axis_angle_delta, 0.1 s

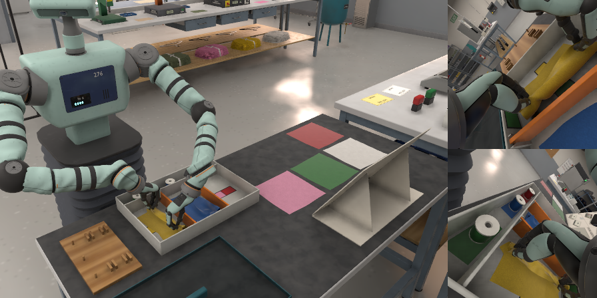R 353 39 34, 0 0 -100, 1 100 0, 0, tips 13 31 105, 17 41 105, 4 39 104. L 496 47 38, 0 0 -100, 0 100 0, 0, tips 13 -36 103, 16 -47 104, 4 -46 104. Base. Camera 1310 -441 856, -66 56 -50, 65 76 0

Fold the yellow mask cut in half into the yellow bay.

right position: 0.1 -0.2 -0.3; thumb: 0.2 2.0 -0.8; index: -0.1 -1.2 -0.6; middle: 0.0 -0.4 -0.2
left position: 0.0 -0.1 -0.3; thumb: 0.2 -1.3 -0.5; index: 0.0 1.0 -0.4; middle: 0.0 0.3 -0.1
base: 0.0 0.0 0.0
